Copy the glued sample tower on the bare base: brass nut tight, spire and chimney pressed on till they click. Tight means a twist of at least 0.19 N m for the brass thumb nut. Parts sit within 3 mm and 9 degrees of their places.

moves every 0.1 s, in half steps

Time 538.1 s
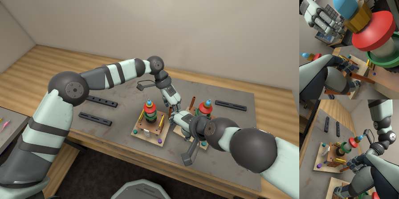C557 R519619295499600501448499585059t512504604i520575605m505575605r492534556e578551226 L514633327505600498434504575028t513481604i520441605m505440605r492466555e444568304

L497474497t500499500i500501500m500501500
L497476497t500497500i500502500
L498478499t500499500i500501500
L498484499t500497500i500504500m500504500
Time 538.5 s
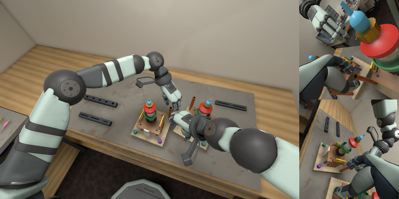C557 R519619295499600501448499585059t512504604i520575605m505575605r492534556e578551226 L514629327505600498434504575025t513479604i520442605m505441605r492466555e444565303

L497490497t500497500i500504500m500504500
Li500504500m500504500
Lm500501500
Lt501489497i499506498m500505498r500500498
Lt500499500i500503500m500502500r500499500
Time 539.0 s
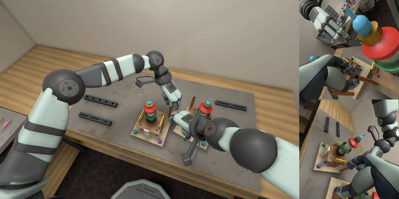C557 R519619295499600501448499585059t512504604i520575605m505575605r492534556e578551226 L514628327505600498434504575015t513475604i520447605m505446605r492466555e443565303

Lt500498501i500504501m500504501r500500501
Lt499501502i501502501r500500501
Lt499498501m500504500
Lt500499499i500502499m500502499
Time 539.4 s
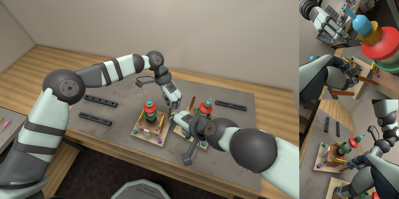C557 R519619295499600501448499585059t512504604i520575605m505575605r492534556e578551226 L514628327505600498434504575008t513472605i520451605m505451605r492466555e443565303

Lt501491497i499505498m500505498r500500499
Lt500498500i500501500m500501500r500500501
Lt500498501i500503501m500504501r500500501
Lt499500501m500503501
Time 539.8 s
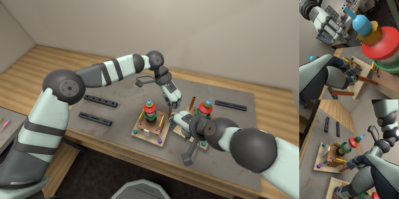C557 R519619295499600501448499585059t512504604i520575605m505575605r492534556e578551226 L514628327505600498434504575002t513469604i520454606m505454605r492466556e443565303

Lt500497500i500505500m500504500
Lt500496500m500504500r500500499
Lt500496500
Li499502499m500501499
Lt501488495i498507497m499506496r500500499
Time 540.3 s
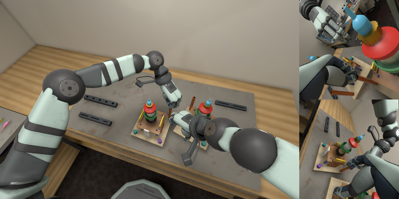C557 R519619295499600501448499585059t512504604i520575605m505575605r492534556e578551226 L514628327505600498434504575000t513466605i520458605m505458606r492466555e443565303

Lt502479490i497511495m499511494r500500497
Lt504474486i496513494m499513493
hold
Li495510495r500500498
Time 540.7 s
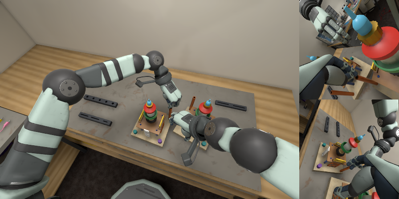C557 R519619295499600501448499585059t512504604i520575605m505575605r492534556e578551226 L514628327505600498434504575000t513455600i521461604m504466601r492466553e443565303

Lt503485491m500505497r500500498
Lt502488493i496508496m500503498
L498500499t501499499i497502499m500497501r500500501
Lt500510504i499494501m501489504r500500504
Lt500514505i500491502m501486505r500500505
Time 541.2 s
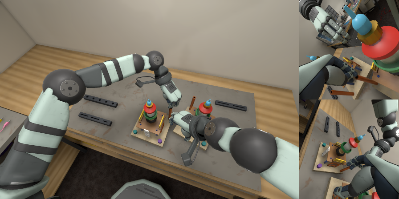C557 R519619295499600501448499585059t512504604i520575605m505575605r492534556e578551226 L514628327505600498434504575000t513455600i520460604m504466600r492466552e443565303

Lm501487505
hold
Li500496501
hold
L498500499
L498502499
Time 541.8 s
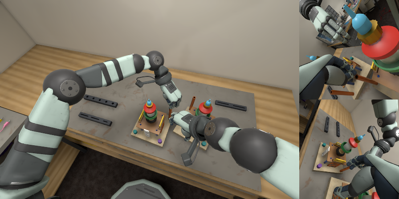C557 R519619295499600501448499585059t512504604i520575605m505575605r492534556e578551226 L514629327505600498434504575000t513455600i520456605m504464599r492466556e443565303

L498504499
L498506499
L498506499
L498506499
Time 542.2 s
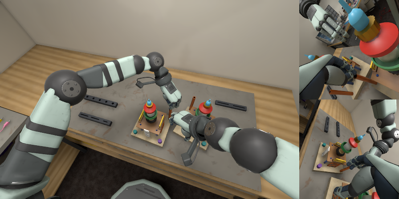C557 R519619295499600501448499585059t512504604i520575605m505575605r492534556e578551226 L514630327505600498434505575000t513455600i520456605m504464599r492466556e444566303

L498504499
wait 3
L496500499
L496498499
L498498501
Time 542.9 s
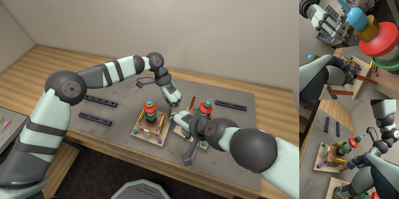C557 R519619295499600501448499585059t512504604i520575605m505575605r492534556e578551226 L514630327505600498434505575000t513455600i520456605m504464599r492466556e444566304

L501498504
L503498503
L503500503
L500502500
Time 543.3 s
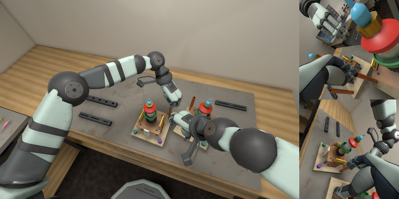C557 R519619295499600501448499585059t512504604i520575605m505575605r492534556e578551226 L515630328505600498434505575000t513455600i520456605m504464599r492466556e445568304

L499504496
L499506496
L498506499
hold
hold
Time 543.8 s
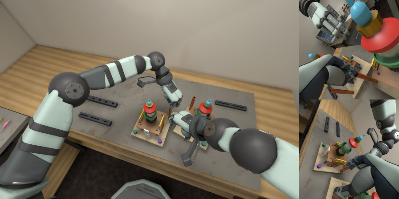C557 R519619295499600501448499585059t512504604i520575605m505575605r492534556e578551226 L515630328505600498434505575000t513455600i520457604m504464599r492466556e445568304

L498508499
L496512501
L496514501
L496516501
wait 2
